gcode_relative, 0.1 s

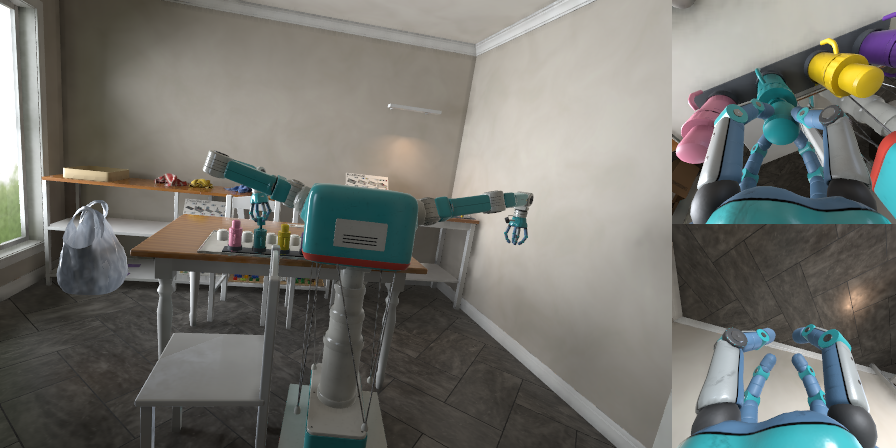R 306 -802 193, -1 1 -100, 95 -32 -1, 31, tips 0 -22 123, 22 0 123, 0 22 123, -22 0 123. L 280 437 170, -2 -19 -98, 57 -81 14, 31, tips 0 19 122, 23 0 122, 0 -25 122, -21 0 122. Base. Camera -1401 133 509, 98 -3 -19, -1 -99 12

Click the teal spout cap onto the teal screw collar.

T2 G91 G1 X0.4 Y0.5 Z-0.8 A0.0 B0.0 C0.0 S16.6
T2 M100 (index) 0.0 0.0 -1.0
